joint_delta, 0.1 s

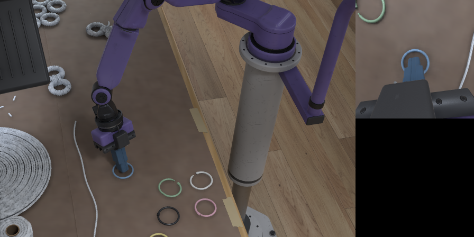R joints 48 -75 67 88 41 32 -125, 430 154 777, -15 31 -94, 90 43 0, 0. Camera 578 1119 1964, -20 -67 -72, -97 24 5

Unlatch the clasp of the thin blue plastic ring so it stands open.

R500500500500500500501531
